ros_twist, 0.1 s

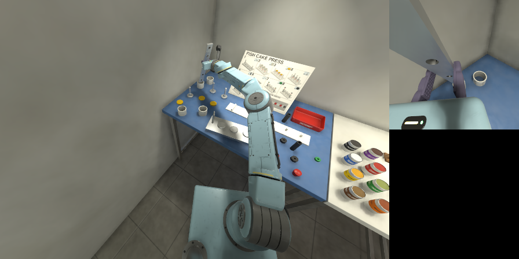R 914 219 232, 84 52 -13, 52 -85 0, 36. Camera 15 195 637, 61 8 -79, 13 -99 0

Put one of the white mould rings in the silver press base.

twist: {linear: {x: 0.006, y: -0.001, z: -0.035}, angular: {x: 0.00, y: 0.00, z: 0.00}}
gripper: {position: 0.026}
